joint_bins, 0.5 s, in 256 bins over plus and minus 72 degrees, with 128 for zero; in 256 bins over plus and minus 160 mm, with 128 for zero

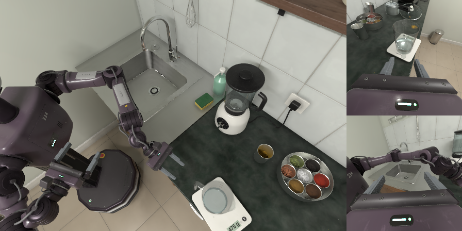R joints 17 44 29 141 -73 32 -88, 350 -109 1227, 22 97 -13, 97 -23 -11, 110. L joints 87 13 -83 79 -41 -33 -74, 683 -123 1065, 74 -42 -53, -50 -87 0, 55. Torso joints 709. Camera 756 -327 1850, -12 51 -85, 99 7 -10

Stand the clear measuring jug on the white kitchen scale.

128 128 128 128 128 128 128 255 128 129 128 129 127 128 129 127 128
